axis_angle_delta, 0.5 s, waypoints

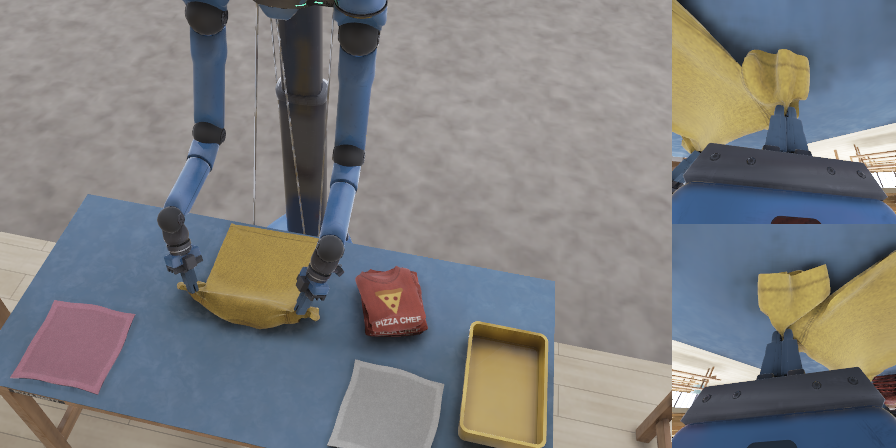R 593 -168 75, 40 29 -87, -81 56 -18, 3. L 596 163 75, 40 -30 -86, 76 63 13, 4. Base. Camera 1587 454 1691, -63 -12 -77, -21 98 1

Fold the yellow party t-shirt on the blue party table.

right position: -1.5 0.7 -1.4; rotation: -0.83 0.54 -0.14 3.2; gripper: 0.2
left position: -1.5 -0.7 -1.4; rotation: 0.86 0.49 0.14 3.8; gripper: 0.2
base: 0.0 0.0 0.0
